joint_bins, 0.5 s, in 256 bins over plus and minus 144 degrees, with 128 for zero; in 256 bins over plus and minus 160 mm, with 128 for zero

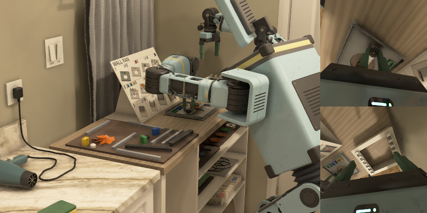R joints 148 26 -102 43 -74 105 -163, 659 -314 214, 0 0 -100, 0 -100 0, 110. L joints 127 20 -89 99 94 -91 -152, 491 41 36, 0 0 -100, 78 63 0, 24. Torso joints 303. Base. Camera -960 1743 706, 66 -69 -28, -72 -69 0

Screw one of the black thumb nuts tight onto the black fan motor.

128 128 128 128 128 128 128 255 128 128 128 128 128 128 129 89 128 128 128 128
